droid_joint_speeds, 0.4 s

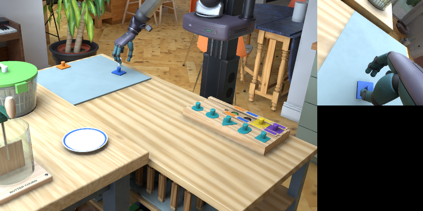R joints -13 69 -54 122 -47 -59 62, 443 -193 92, 0 0 -100, 98 -18 0, 35, tips 15 22 124, 24 72 125, 7 72 125, -10 41 66, -21 39 60. Torso joints 846. Base. Camera 1577 1157 751, -64 -62 -46, -71 70 4

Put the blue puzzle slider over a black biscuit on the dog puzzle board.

[0.15, 0.15, 0.06, -0.14, 0.08, 0.00, 0.01, 0.63, 0.000, 0.000, 0.000, 0.000, 0.000, 0.000, 0.000, 0.000, 0.000, 0.000, 0.000, 0.000, 0.000, 0.000, 0.000, 0.000, 0.000, 0.000, 0.000]
